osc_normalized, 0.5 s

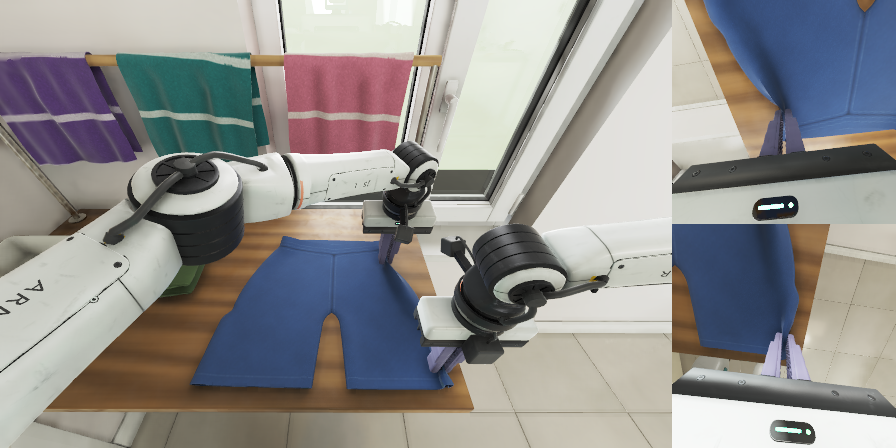R 312 -172 15, 1 1 -100, -1 -100 -1, 9. L 538 -115 16, 14 0 -99, 0 100 0, 6. Base. Head 0 42. Camera 153 0 467, 74 0 -67, 0 -100 0

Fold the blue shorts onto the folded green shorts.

[0.000, 0.010, 0.044, 0.000, 0.000, 0.000, 0.92, 0.005, 0.008, 0.036, -0.012, 0.000, 0.000, 1.00, 0.000, 0.000, 0.000, 0.000, 0.000]
